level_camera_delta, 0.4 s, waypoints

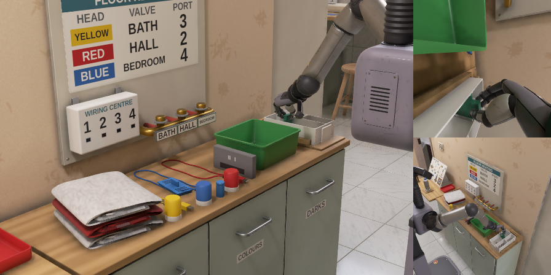R 259 552 1820, 26 81 53, -85 -8 53, 15, tips 13 26 104, 17 54 106, 2 53 106, -8 34 55. Base. Camera 619, 0 32 95, 100 1 0

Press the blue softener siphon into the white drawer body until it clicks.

R430463358500500500519t500491500i503509499m503510500r500500499
